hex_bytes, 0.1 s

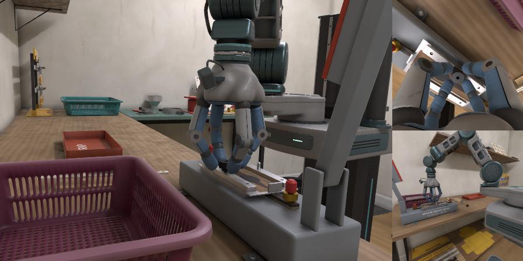R 56 129 536, 0 100 0, -32 0 95, 31, tips 0 -25 157, 25 0 157, 0 25 158, -25 0 157. Camera 230, 1 15 99, 100 -3 0

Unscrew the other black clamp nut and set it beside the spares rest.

8008008008007F87F4D0E8008177FF7E98008008007E8800812800800
